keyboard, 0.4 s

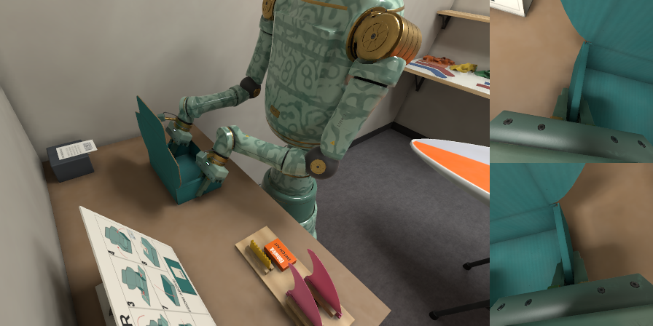R -247 619 797, -41 86 -30, -59 0 81, 9. L -108 617 608, -46 83 -32, -60 -2 80, 14. Base. Camera 1422, 5 62 78, 100 -8 0

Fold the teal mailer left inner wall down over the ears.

R> x5 L> f4 x1
